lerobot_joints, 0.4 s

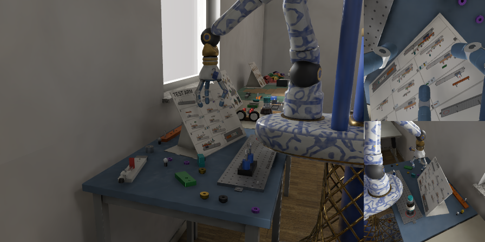R joints -71 19 -62 122 22 51 -5, 405 105 227, 0 1 -100, 100 1 0, 76, tips 0 -46 147, 40 23 146, -40 23 147. Torso joints 581. Base. Camera 32 1258 445, 38 -89 -24, -92 -39 -2
{"j1.pos": -70.6, "j2.pos": 18.6, "j3.pos": -61.9, "j4.pos": 121.8, "j5.pos": 22.0, "j6.pos": 51.3, "j7.pos": -4.6, "grip.pos": 53, "thumb_x.pos": 0.0, "thumb_y.pos": -46.0, "thumb_z.pos": 146.8, "index_x.pos": 39.6, "index_y.pos": 23.2, "index_z.pos": 146.5, "middle_x.pos": -39.6, "middle_y.pos": 23.0, "middle_z.pos": 146.7, "t1.pos": 580.8, "forward.pos": 0.0, "left.pos": 0.0, "turn_left.pos": 0.0}

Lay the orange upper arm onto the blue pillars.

{"j1.pos": -50.8, "j2.pos": 25.7, "j3.pos": -59.2, "j4.pos": 102.3, "j5.pos": 24.5, "j6.pos": 65.5, "j7.pos": -16.6, "grip.pos": 54, "thumb_x.pos": 0.0, "thumb_y.pos": -46.2, "thumb_z.pos": 146.8, "index_x.pos": 39.8, "index_y.pos": 23.4, "index_z.pos": 146.5, "middle_x.pos": -39.6, "middle_y.pos": 23.4, "middle_z.pos": 146.6, "t1.pos": 581.5, "forward.pos": 0.0, "left.pos": 0.0, "turn_left.pos": 0.0}
